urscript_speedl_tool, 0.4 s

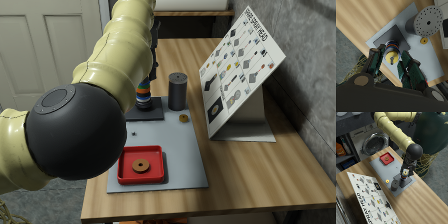R -66 397 742, 0 100 1, 68 1 -73, 43. Camera 540, 1 59 81, 100 -2 0

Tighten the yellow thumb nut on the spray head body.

speedl(in_tool([0.000, 0.000, 0.002, 0.00, 0.00, -0.01]), a=5)
rq_move(210)
